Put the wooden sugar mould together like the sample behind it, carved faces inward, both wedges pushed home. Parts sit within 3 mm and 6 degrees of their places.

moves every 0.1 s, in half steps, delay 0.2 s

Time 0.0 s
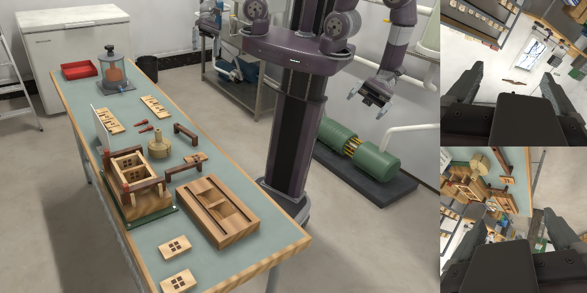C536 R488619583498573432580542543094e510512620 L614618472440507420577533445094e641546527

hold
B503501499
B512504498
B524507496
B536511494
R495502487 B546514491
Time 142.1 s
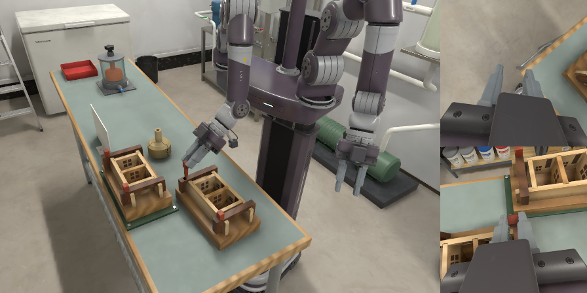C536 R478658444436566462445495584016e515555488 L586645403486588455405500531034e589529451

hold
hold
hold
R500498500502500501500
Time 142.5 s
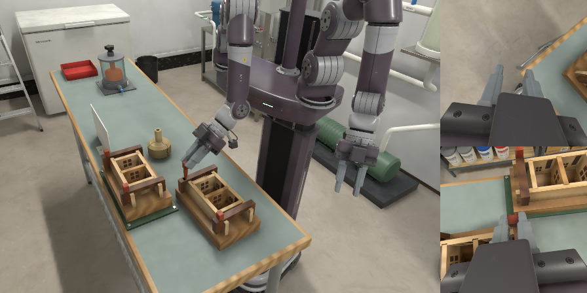C536 R478658445436566461445496583016e515555488 L586645403486588455405500531034e589528451

R501494498507498504500
R501494494517498510500
R502496491524498515500
R502498493522498513500
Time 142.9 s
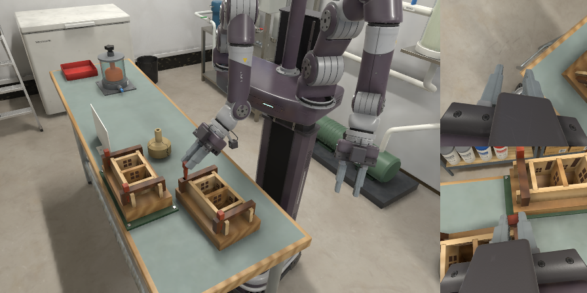C536 R478657444434566465445488582016e516555488 L586645403486588455405500531034e589528451

R501498496514498509500
hold
hold
R501498504500500500500
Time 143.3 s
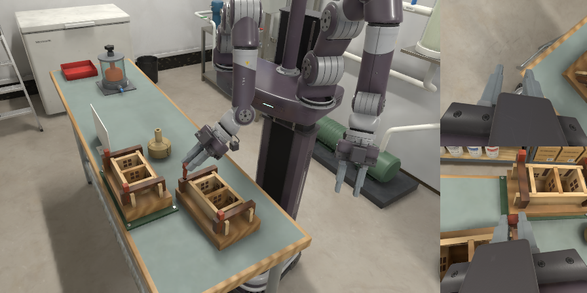C536 R478657442430565472445475580016e518557486 L586645403486588455405500531034e589528451

hold
R500498502
hold
R499502502500502500500
R501508504
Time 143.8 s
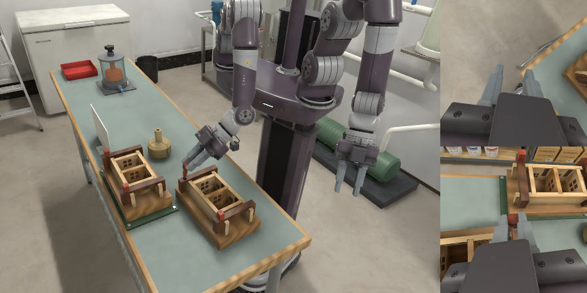C536 R479657442430565472445475580016e518557486 L586645403486588455405500531034e589528451

R501508504498500499500
R502504501495500495500
R501502504490500494500
R498502507487500491500
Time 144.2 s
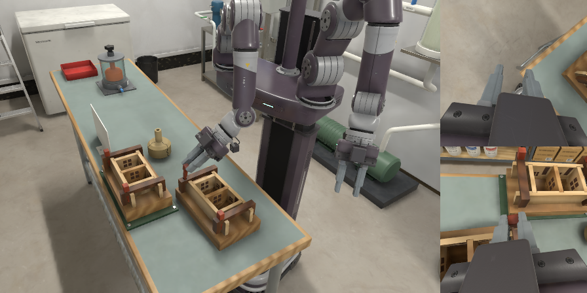C536 R479658442430566472445476580016e518558486 L586645403486588455405500531034e589528451

R496502507485500489500
R496502507485500489500
R496504507487500491500
R496508509487500491500
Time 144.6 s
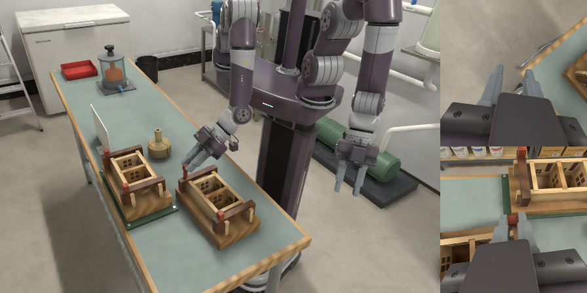C536 R478659443434567466444487582016e516556487 L586645403486588455405500531034e589528451

R496510509487500491500
R496512509489500488500
R496516507493500489500
R497520505
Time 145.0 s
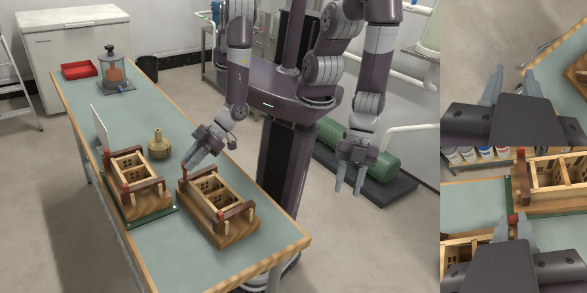C536 R477659444437566459444498583016e513556488 L586645403486588455405500531034e589528451

R499520504
R501520504
R501520504
R499520504
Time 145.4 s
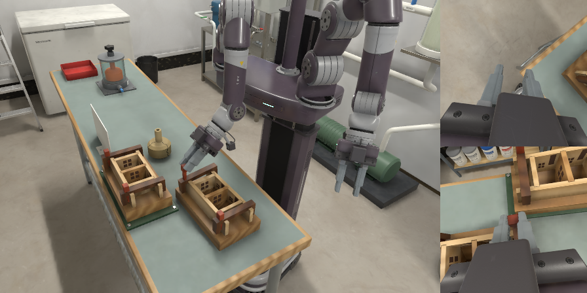C536 R477661445439567458444501583016e513557488 L586645403486588455405500531034e589528451

R499516504
hold
hold
R498500500500500500500
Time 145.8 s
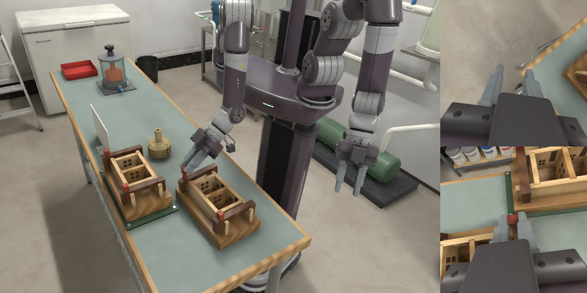C536 R477663445439567458444501583016e513559487 L586645403486588455405500531034e589528451

hold
hold
hold
hold
R500498502
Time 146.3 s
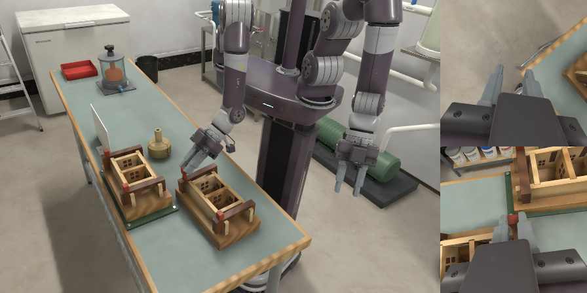C536 R477663444438567458444501583016e513559487 L586645403486588455405500531034e589528451

hold
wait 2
R499498502500500500511
hold
hold
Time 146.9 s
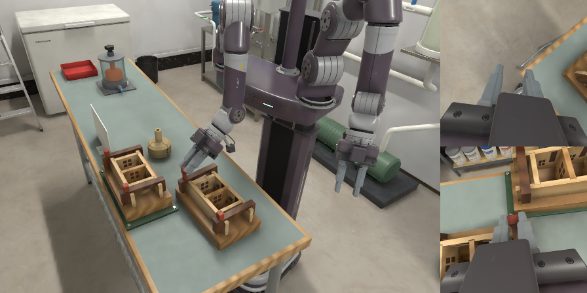C536 R477663444438567458444501583016e513559487 L586645403486588455405500531034e589528451

R501500504501502498500
R501498506503506495500
R501486504506512492500
R499470502508518490500
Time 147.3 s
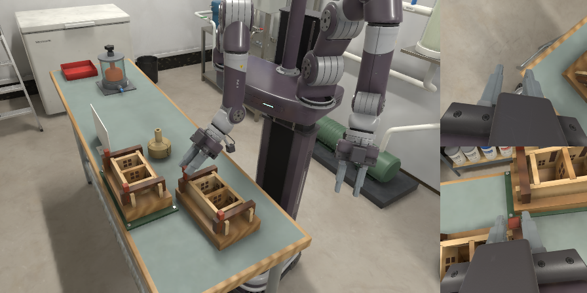C536 R477663445439568459445500583027e513558487 L586645403486588455405500531034e589528451

R499464502507524488500
R497466503509526487472
R494478501511528485500
R492490502510530483500
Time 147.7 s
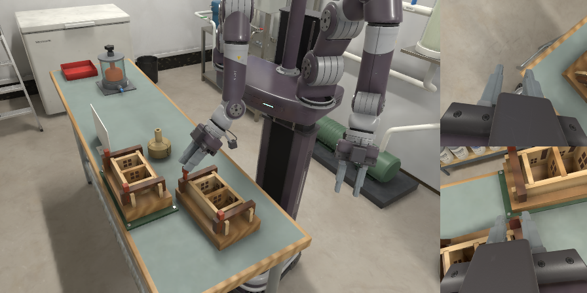C536 R477657445439574472457500590027e512552490 L586645403486588455405500531034e589528451

R490498502512532483500
R488500503513532485500
R490502502513532485500
R490502502513532487500
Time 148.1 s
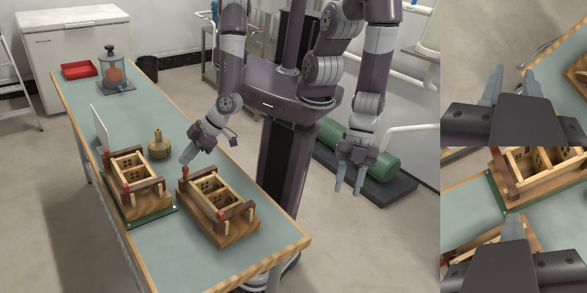C536 R474655444445584493480495598000e509552488 L586645403486588455405500531034e589528451

R493500504511528487500
R495502503508522490500
R497506505505514495500
R499512504
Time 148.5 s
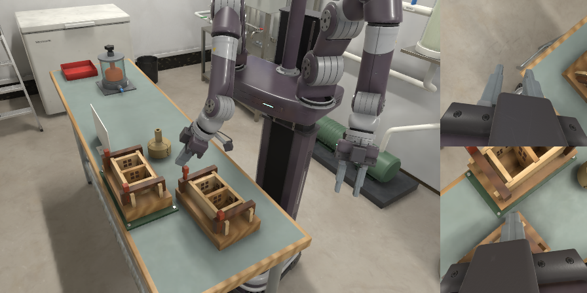C536 R473656444453588509497488599000e505556486 L586645403486588455405500531034e589528451

R501516504
R501516504
R501516504
R501522506
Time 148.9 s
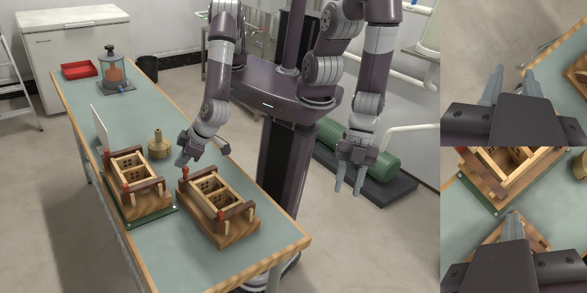C536 R473659444455588513502486599000e505559484 L586645403486588455405500531034e589528451

R499526506
R499526506
R500528508
R502532508
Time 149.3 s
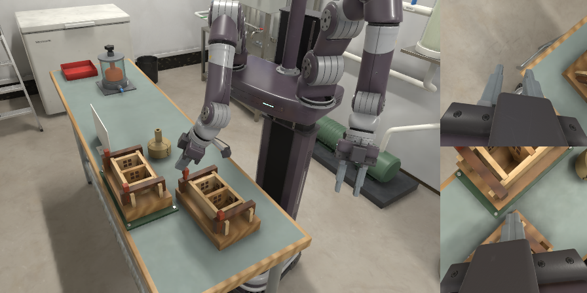C536 R473661444454588512501487599000e505560483 L586645403486588455405500531034e589528451

R502536510
R505536511
R503534512
R503536514
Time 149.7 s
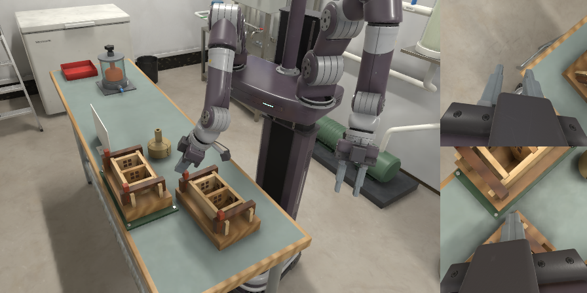C536 R473664444454588512501487599000e505563482 L586645403486588455405500531034e589528451

R505532513
hold
hold
R505520513 L498500500500500500536
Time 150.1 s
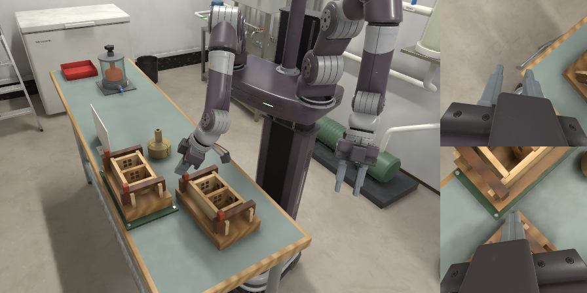C536 R472665444453587511501488599000e505563482 L586645404486588455405500531034e589528451

R505502513
R508468515 L500498500
R511430518
R518406522
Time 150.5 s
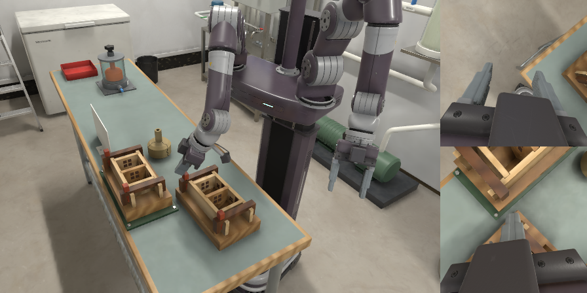C536 R473664445454588512501487599000e505561483 L585645403486588455405500531070e589529451

R524412531500500500540
R521436528502500500540
R515460519502502500540
R506482509502502500533
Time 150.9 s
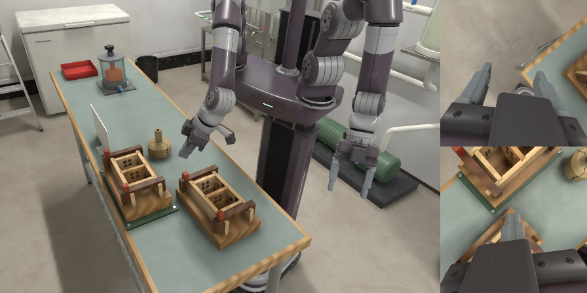C536 R477647449454588512501487599021e508547491 L586645403486588455405500531070e589528451

hold
R499498504
hold
hold
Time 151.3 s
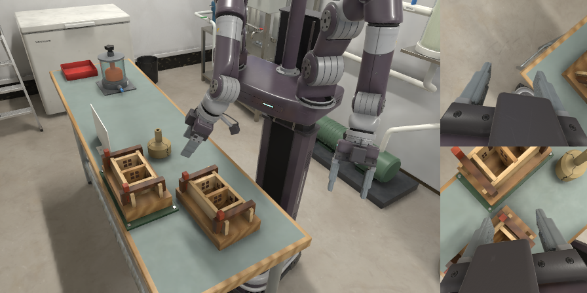C536 R478644451455588513502486599070e508546492 L586645403486588455405500531070e589528451

hold
hold
hold
hold
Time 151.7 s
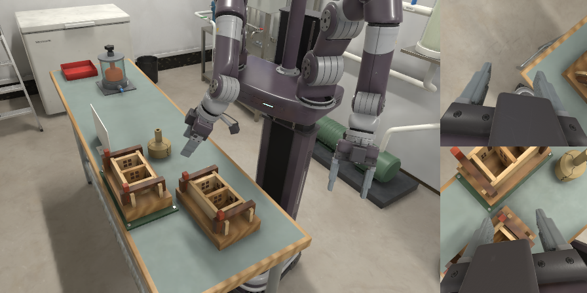C536 R478644451455588513502486599070e508546492 L586645403486588455405500531070e589528451

hold
hold
hold
hold
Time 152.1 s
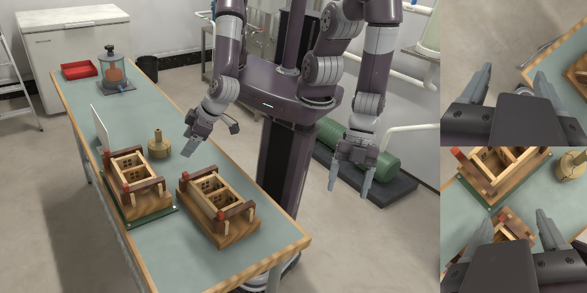C536 R478644451455588513502486599070e508546492 L586645403486588455405500531070e589528451

hold
hold
hold
hold
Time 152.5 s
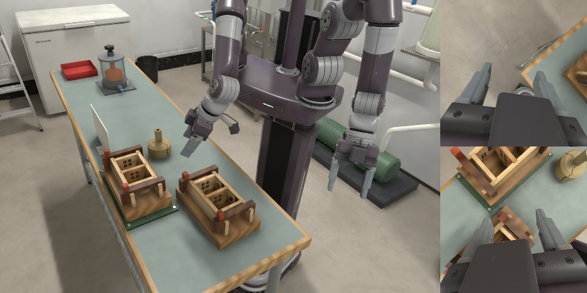C536 R478644451455588513502486599070e508546492 L586645403486588455405500531070e589528451

done
